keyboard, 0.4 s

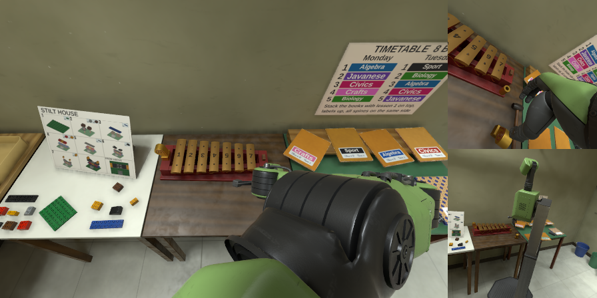R 160 655 334, 19 98 -7, 32 1 95, 60, tips 15 9 124, 23 84 125, 6 84 125, -10 40 66. Base. Head -46 53. Camera 849, 0 80 61, 100 0 0

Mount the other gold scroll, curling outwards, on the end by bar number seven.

> d45 r2 s29 k2 e2 l5
